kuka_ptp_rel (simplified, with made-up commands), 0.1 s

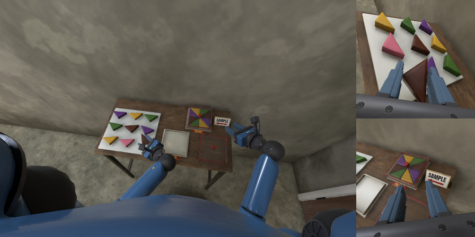R joints 18 -12 123 41 -73 132, 491 -198 194, 69 44 -58, 54 -84 0, 38. L joints -34 -17 104 -62 -83 -73, 409 231 90, 56 68 -48, 83 -50 26, 43. Torso joints 743. Base. Camera 98 9 855, 53 7 -85, 13 -99 0

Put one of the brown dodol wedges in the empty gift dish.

R: PTP_REL {A1 0.04, A2 -0.04, A3 0.05, A4 0.03, A5 -0.01, A6 -0.03}
L: PTP_REL {A1 0.17, A2 -3.57, A3 2.28, A4 -3.28, A5 7.52, A6 -0.51}
L: GRIP(40.7)
